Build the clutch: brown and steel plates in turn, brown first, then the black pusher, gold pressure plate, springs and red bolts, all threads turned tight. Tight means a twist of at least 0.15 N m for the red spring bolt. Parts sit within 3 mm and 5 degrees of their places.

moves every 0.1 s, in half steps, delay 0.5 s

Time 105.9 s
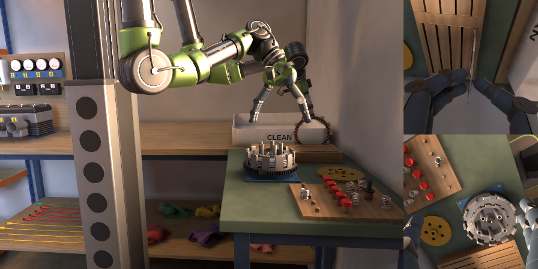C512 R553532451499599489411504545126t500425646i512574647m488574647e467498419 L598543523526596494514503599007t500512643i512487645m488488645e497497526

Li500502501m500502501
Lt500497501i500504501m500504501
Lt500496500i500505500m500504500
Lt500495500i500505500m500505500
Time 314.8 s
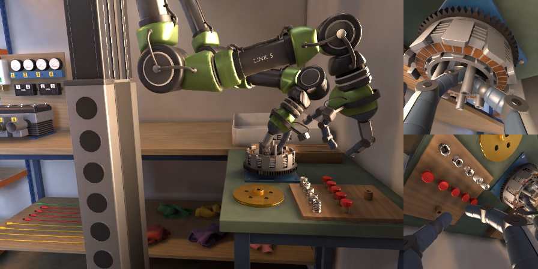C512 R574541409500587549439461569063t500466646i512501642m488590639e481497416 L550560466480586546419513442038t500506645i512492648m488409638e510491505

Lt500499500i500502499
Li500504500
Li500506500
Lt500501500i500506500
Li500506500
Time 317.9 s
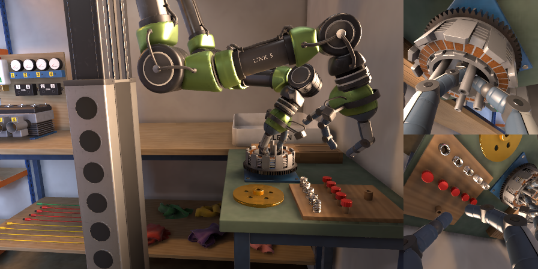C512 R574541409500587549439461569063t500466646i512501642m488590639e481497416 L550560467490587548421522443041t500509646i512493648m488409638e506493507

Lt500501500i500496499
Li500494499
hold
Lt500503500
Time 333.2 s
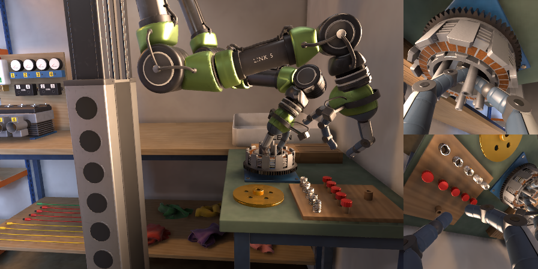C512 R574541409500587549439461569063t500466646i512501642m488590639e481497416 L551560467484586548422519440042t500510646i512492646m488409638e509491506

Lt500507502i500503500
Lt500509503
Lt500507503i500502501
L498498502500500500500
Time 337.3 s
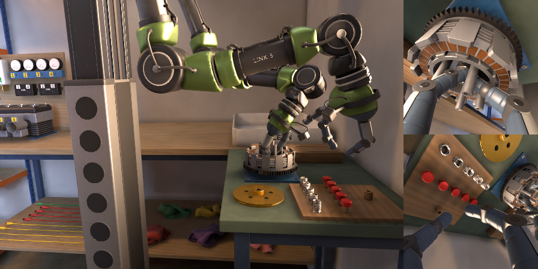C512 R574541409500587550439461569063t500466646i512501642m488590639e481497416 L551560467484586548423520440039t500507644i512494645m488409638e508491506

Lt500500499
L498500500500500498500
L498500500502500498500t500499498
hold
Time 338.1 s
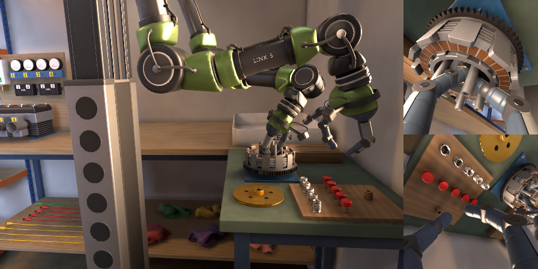C512 R574541409500587550439461569063t500466646i512501642m488590639e481497416 L551560467487586550423523440039t500508645i512494645m488409638e508492506

L498498500t500498501
Lt500499501
L498498500502500498500t500501501
Lt500502500
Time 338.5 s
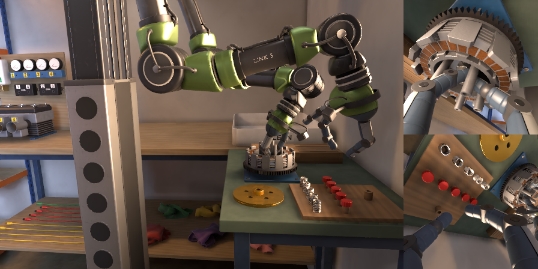C512 R574541409500587550439461569063t500466646i512501642m488590639e481497416 L551560467487586550424524440039t500507644i512493645m488409638e507492506

Lt500503500
Lt500504499
Lt500504499i500500499
hold
Lt500501500
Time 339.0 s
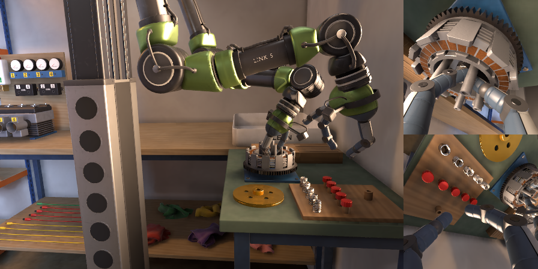C512 R574541409500587550439461569063t500466646i512501642m488590639e481497416 L550560467488586550424524440039t500506645i512492645m488409638e507492506

L498500500502500498500t500498501i500499500
L498500500501500496500t500496501
hold
Lt500496501
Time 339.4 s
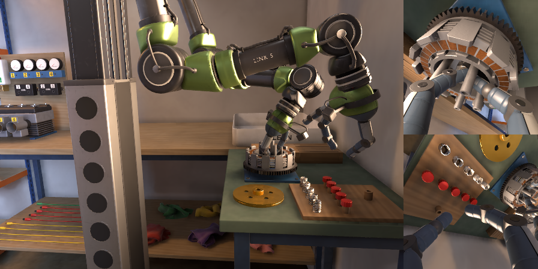C512 R574541409500587550439461569063t500466646i512501642m488590639e481497416 L550560467488585551424525440042t500509644i512492645m488409638e507492506

L498500502502500498500
Lt500499500
Lt500501499
Lt500504499
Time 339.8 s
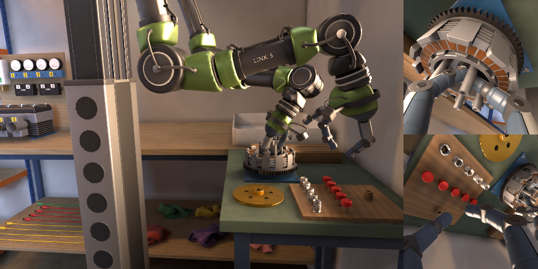C512 R574541409500587550439461569063t500466646i512501642m488590639e481497416 L550560467489585551424526441040t500508645i512491644m488409638e507492506

hold
Lt500504499
Lt500504500
Lt500502500i500499499
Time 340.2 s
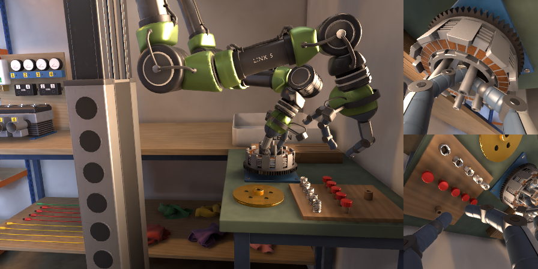C512 R574541409500587550439461569063t500466646i512501642m488590639e481497416 L550560467490585552424528441038t500505646i512491644m488409638e506492506

Lt500501502
Lt500497501i500499500
Lt500496501i500499500
Lt500496501
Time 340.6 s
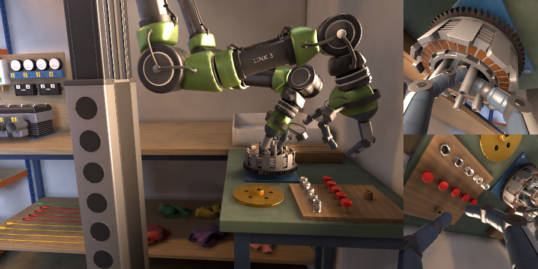C512 R574541409500587550439461569063t500466646i512501642m488590639e481497416 L550560467490585552424528441041t500509644i512491644m488409638e506492506

hold
Lt500499500
Lt500502499
L500498502t500504499
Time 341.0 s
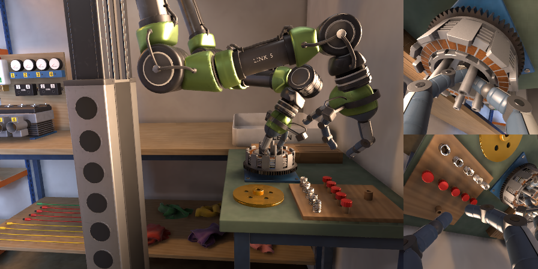C512 R574541409500587550439461569063t500466646i512501642m488590639e481497416 L550560467490585552424528441041t500508645i512491643m488409638e506492506

L500494502500502498500
L498488502499504496500t500504499
L497482504499504492500
L497476504496504488500t500499500
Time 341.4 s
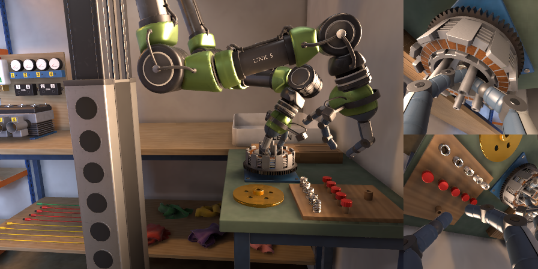C512 R574541409500587550439461569063t500466646i512501642m488590639e481497416 L550560467490585552424528441038t500505645i512491643m488409638e506492506

L497468506492504485500t500498501
L497462508484504486500
L497458510472504489500
L497458510466512490500t500499500
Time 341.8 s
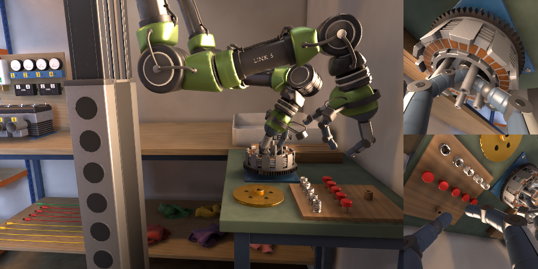C512 R574541409500587550439461569063t500466646i512501642m488590639e481497416 L551559467492585552424529442042t500510644i512491643m488409638e506492506

L497462508464524487500
L497470506467540480500
L496478502472550473500
L496484502480558470500
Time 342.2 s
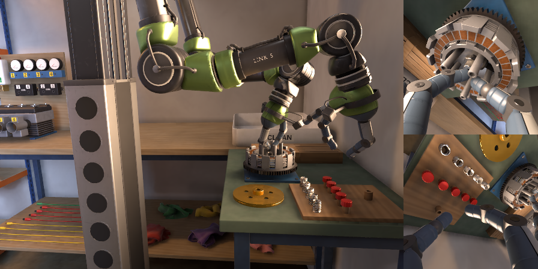C512 R574541409500587550439461569063t500466646i512501642m488590639e481497416 L551554467501588547425531442041t500508645i512491643m488409638e501494510

L496488501484560470500
L496490502488562471500
L496492502488564471500
L498492502490564471500
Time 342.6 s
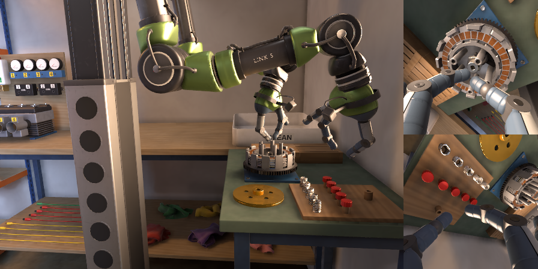C512 R574541409500587550439461569063t500466646i512501642m488590639e481497416 L551548468515596526418526449041t500508645i512491643m488409638e493497518

L498494502492566473500
L500494502497566474500
L498496502499566476500
L500498502501566476500
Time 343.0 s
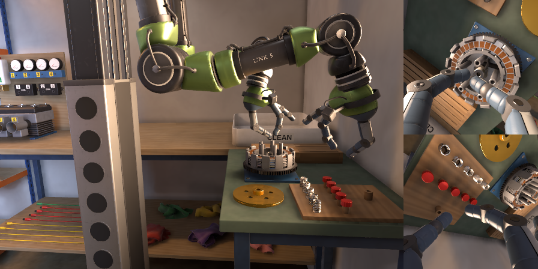C512 R574541409500587550439461569063t500466646i512501642m488590639e481497416 L551546467538592506410538477041t500508645i512491643m488409638e484498526

L500498502503568477500
L500498502505568479500
L500498500508568481500
L502498500510568481500
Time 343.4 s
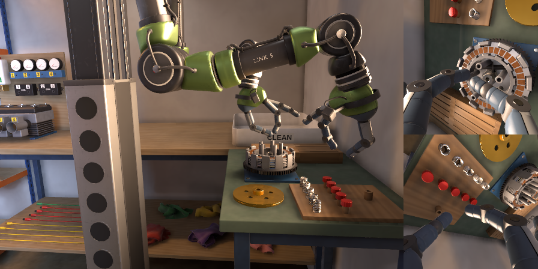C512 R574541409500587549439461569063t500466646i512501642m488590639e481497416 L551545467550585484415552511041t500508645i512491643m488409638e477498533

L502498500512568482500
L502498500514568484500
L502498500516568486500
L502500500519568488500
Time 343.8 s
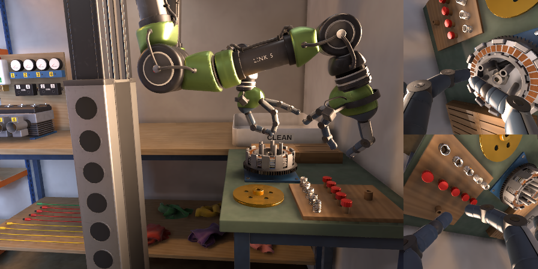C512 R574541409500587549439461569063t500466646i512501642m488590639e481497416 L552544467551579464434562543041t500508645i512491643m488409638e472498537

L502500500521566487500
L504500498523566489500
L504500498525566491500
L503500496527566492500
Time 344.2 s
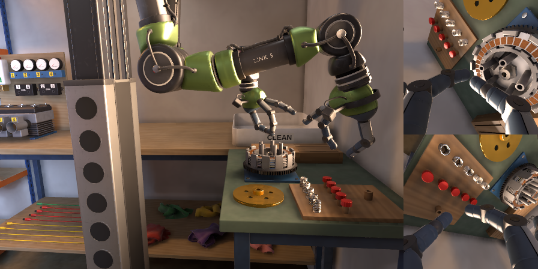C512 R574541409500587549439461569063t500466646i512501642m488590639e481497416 L552544466541577451465563569041t500508645i512491643m488409638e470497538

L502502498529564494500
L503502496529564494500
L501502496532562496500
L501502494534562498500
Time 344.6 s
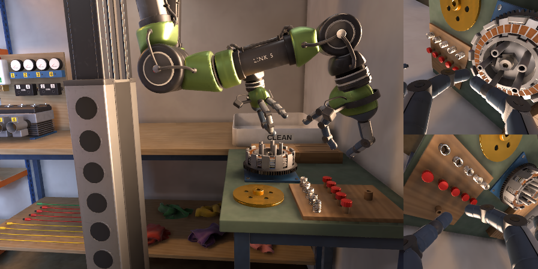C512 R574541409500587549439461569063t500466646i512501642m488590639e481497416 L553544466525581447501555584041t500508645i512491643m488409638e472498537

L501502494536562499500
L503504494536560501500
L503506494539558503500
L501510494541558503500
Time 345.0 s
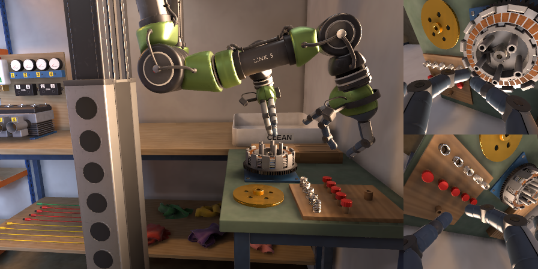C512 R574541409500587549439461569063t500466646i512501642m488590639e481497416 L553545466509589455537539585041t500508645i512491643m488409638e477498533

L501512494543556504500
L501512494541552505500
L501510496537546505500
L500506498527532505500
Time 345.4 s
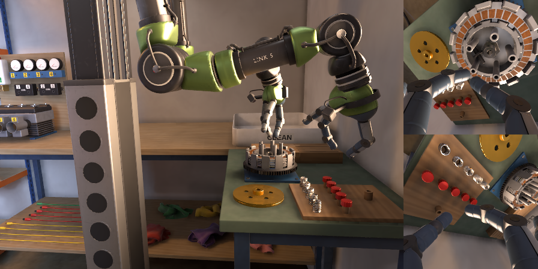C512 R574541409500587549439461569063t500466646i512501642m488590639e481497416 L554546465495597475566522572041t500508645i512491643m488409638e483498527

L498502500514518502500
L498500500
hold
hold
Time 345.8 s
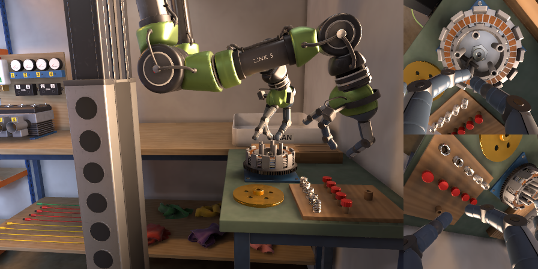C512 R574541409500587549439461569063t500466646i512501642m488590639e481497416 L554548464489599500585509552041t500508645i512491643m488409638e489498520

Lt500503501i500501500
Lt500504499i500492503
Lt500504499
Lt500505499
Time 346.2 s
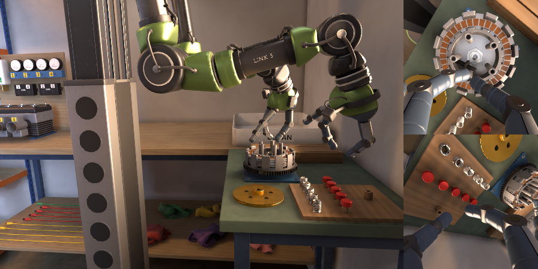C512 R574541409500587550439461569063t500466646i512501642m488590639e481497416 L554549464488598514592505540041t500508645i512491643m488409638e491497517

Lt500507501i500494501
Lt500508501i500494500
Lt500508501i500494500
hold
hold
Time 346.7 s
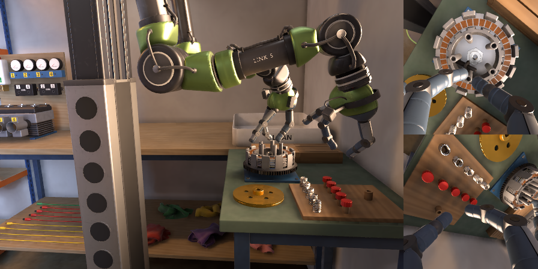C512 R574541409500587550439461569063t500466646i512501642m488590639e481497416 L554549464488598513591505540046t500511644i512486645m488409638e491497517

hold
hold
Lt500497500
hold
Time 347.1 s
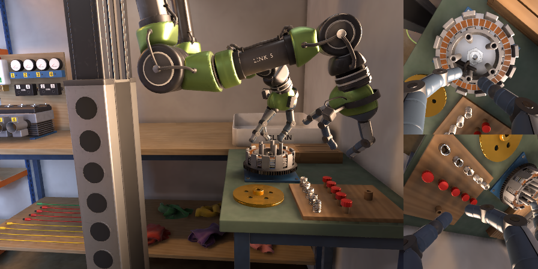C512 R574541409500587550439461569063t500466646i512501642m488590639e481497416 L554549464488598513591505540058t500519645i512479646m488409638e491497517

hold
hold
hold
hold
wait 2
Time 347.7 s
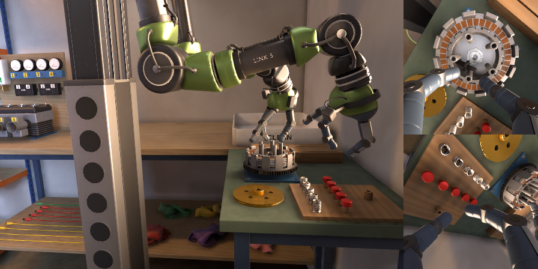C512 R574541409500587550439461569063t500466646i512501642m488590639e481497416 L554549464488598513591505540059t500519645i512477646m488409638e491497517

hold
L496508501502498500500
L496516501506498501500
L496526501508498501500
L496530501508498501500
L498532500
L498530500
L498528502
L498524502
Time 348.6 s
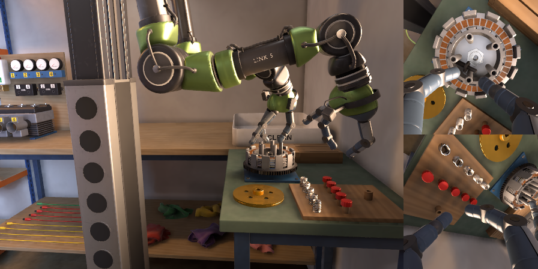C512 R574541409500587549439461569063t500466646i512501642m488590639e481497416 L554550464488598515591505541059t500519645i512477646m488409638e491497517

L498518502
L498512502498502500500
L498506502
hold
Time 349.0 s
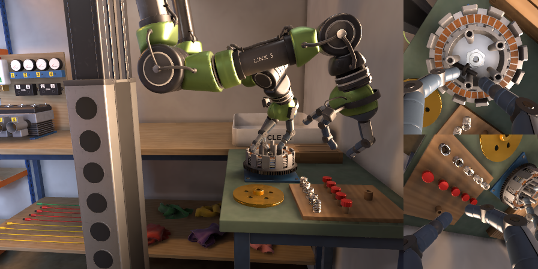C512 R574541409500587550439461569063t500466646i512501642m488590639e481497416 L554556464487598518591504542059t500519645i512477646m488409638e492497515

hold
hold
L498500500
L498502502
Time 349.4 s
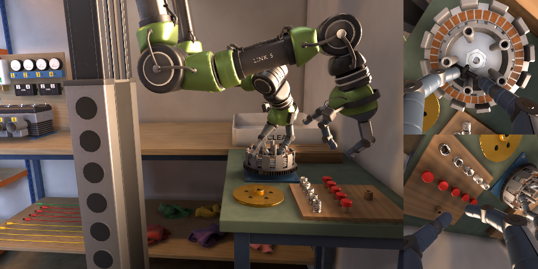C512 R574541409500587549439461569063t500466646i512501642m488590639e481497416 L554559464487598518591504542059t500519645i512477646m488409638e492497515

hold
L498502502498500500500
L498502502
L498502502496500502500
L498502502
L498502502
L498502502498500500500
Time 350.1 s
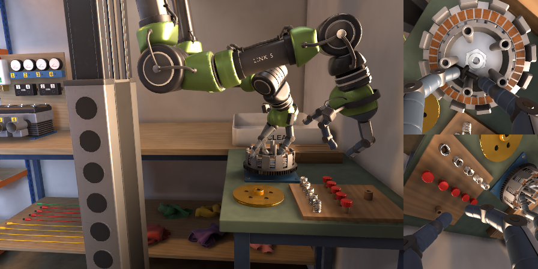C512 R574541409500587550439461569063t500466646i512501642m488590639e481497416 L554560464487598517591505541059t500519645i512477646m488409638e492497515

L499502504
L499502504498500500500
Lt500501501
L498502502
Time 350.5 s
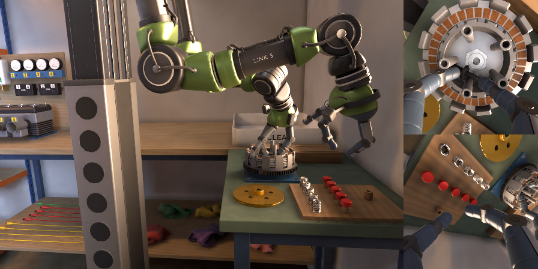C512 R574541409500587550439461569063t500466646i512501642m488590639e481497416 L554561464486598516591506541059t500519645i512477646m488409638e492497516

hold
Lt500502501
hold
Lt500503501
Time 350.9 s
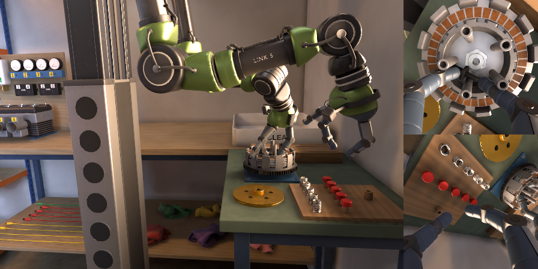C512 R574541409500587550439461569063t500466646i512501642m488590639e481497416 L554561464486598515591507541058t500519645i512477646m488409638e492497516

Lt500496501
hold
Lt500496501
Lt500495500
Lt500494499
Lt500491498
Lt500489496
Lt500489496i500501501
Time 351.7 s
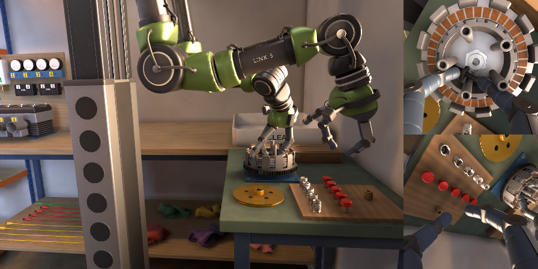C512 R574541409500587550439461569063t500466646i512501642m488590639e481497416 L554561464486598515591507541057t500517647i512477646m488409638e492497516

hold
Lt500491496i500503501
Lt500492496i500505500
Li500506499
hold
Lt500492496
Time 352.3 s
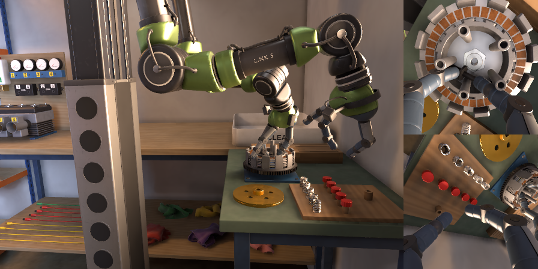C512 R575541409500587549439461569063t500466646i512501642m488590639e481497416 L555561465486598515591507541053t500512647i512476647m488409638e492497516

hold
hold
hold
hold
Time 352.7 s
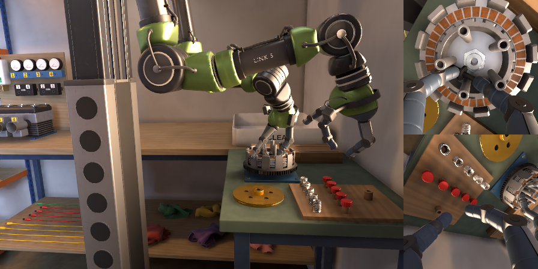C512 R574541409500587549439461569063t500466646i512501642m488590639e481497416 L554561465486598515591507541052t500512646i512476648m488409638e492497516

hold
hold
hold
hold
L496500501
hold
L498500502
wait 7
L498498500
L498496500
hold
L498494502
hold
L498494500
L498496500t500502502i500502499
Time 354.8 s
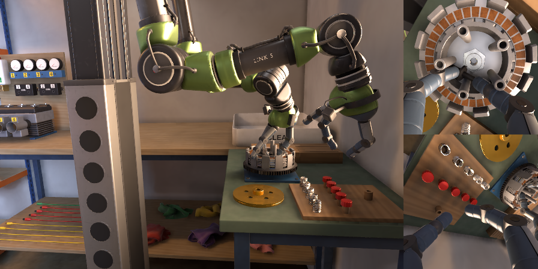C512 R574541409500587550439461569063t500466646i512501642m488590639e481497416 L555561465486598515591507541052t500511645i512476648m488409638e492497516

L498496500t500505503i500498499
Lt500507503i500497499
Lt500503501
Lt500500499
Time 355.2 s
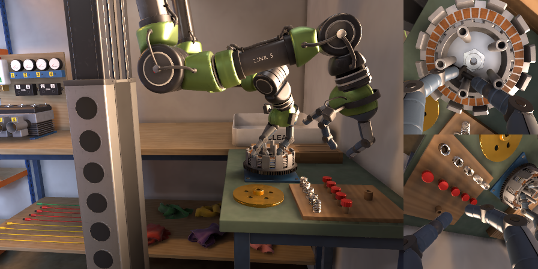C512 R574541409500587549439461569063t500466646i512501642m488590639e481497416 L555560465486598515591507541047t500508644i512477647m488409638e492497516

Lt500497499i500500501
Lt500498499
Lt500499500
L498498502
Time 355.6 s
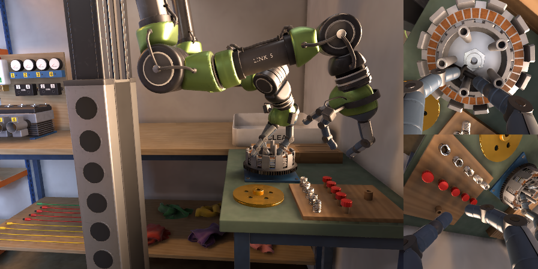C512 R574541409500587550439461569063t500466646i512501642m488590639e481497416 L555560465486598515591507541052t500512646i512477646m488409638e492497516

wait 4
L498486502
L498474502
L498460502
L498456502t500501500
L498456502
L498462500
L498474500
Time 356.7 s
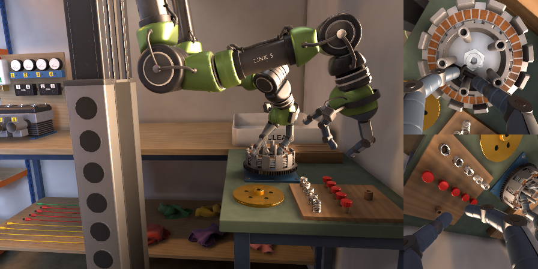C512 R574541409500587550439461569063t500466646i512501642m488590639e481497416 L555559465486598515591507541051t500511645i512477647m488409638e492497516

Lt500499500
hold
hold
Lt500504499i500495500
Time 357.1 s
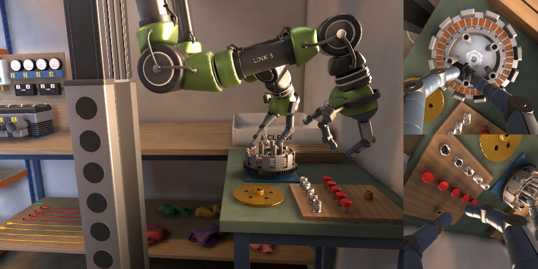C512 R574541409500587550439461569063t500466646i512501642m488590639e481497416 L555551465486598515591507541051t500511645i512477647m488409638e492497516

Lt500505499i500492501
Lt500512503i500492501
Lt500512503i500492501
Lt500512503i500492501
Lt500512502i500492501
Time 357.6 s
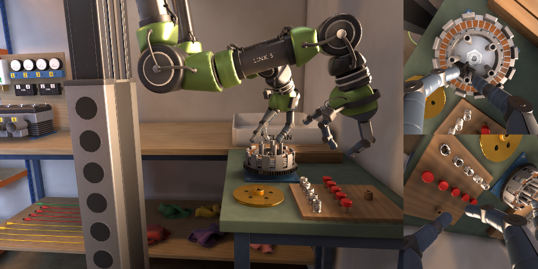C512 R574541409500587550439461569063t500466646i512501642m488590639e481497416 L555549465486598515591507541051t500511645i512477647m488409638e492497516

Lt500512501i500491500
Lt500511501i500491500
Lt500510500i500491500
Lt500510500i500491500
